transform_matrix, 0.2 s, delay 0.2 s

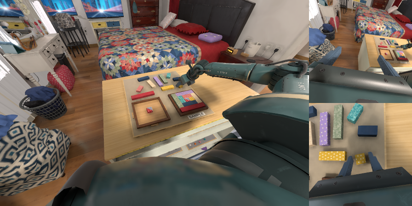R 525 -494 832, 54 1 -84, 1 -100 0, 46. L 223 295 1209, 85 -29 -45, -33 -94 -1, 110. Base. Head -30 46. Camera 99 -40 1258, 60 -35 -72, -50 -87 0
right matrix: 0.839 0.011 0.544 0.525 0.009 -1.000 0.006 -0.494 0.544 0.000 -0.839 0.832; gripper: 0.046
left matrix: 0.419 -0.328 0.847 0.223 -0.152 -0.945 -0.290 0.295 0.895 -0.007 -0.445 1.209; gripper: 0.110
base: 0.000 0.000 0.000
head: -0.521 0.800

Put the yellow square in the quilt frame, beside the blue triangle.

right gripper: 0.003
head: -0.520 0.800
